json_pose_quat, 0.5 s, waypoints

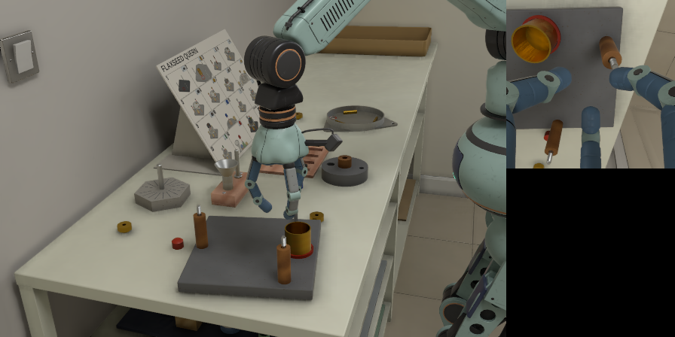R 373 497 166, -3 1 -100, 35 94 0, 38, tips 0 -27 147, 23 14 147, -23 13 147. Base. Camera 88 1356 647, 33 -85 -41, -94 -34 -5
{"arm": {"position": [0.373, 0.497, 0.166], "rotation": [0.014, -0.177, -0.984, -0.001], "gripper": 0.038, "thumb": [0.000, -0.027, 0.147], "index": [0.023, 0.014, 0.147], "middle": [-0.023, 0.013, 0.147]}, "base": [0.000, 0.000, 0.000]}

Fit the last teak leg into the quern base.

{"arm": {"position": [0.408, 0.375, 0.230], "rotation": [0.011, -0.201, -0.979, -0.001], "middle": [-0.023, 0.014, 0.147]}}
